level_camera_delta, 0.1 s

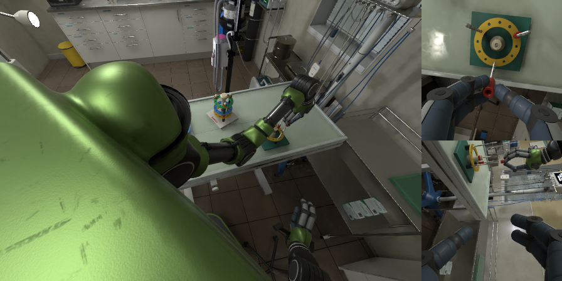R 340 615 104, 46 17 87, 8 -99 15, 49, tips 0 -34 145, 12 33 146, -12 33 146. L 403 596 506, -8 100 -2, 95 8 29, 4, tips 0 10 145, 12 -11 147, -12 -10 146. Base. Head 52 57. Camera 812, 0 84 55, 100 0 0

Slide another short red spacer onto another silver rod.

R500500500t500500500i500500500m500500500 L500505500500501500496t500495498i500504499m500504499 B500500500
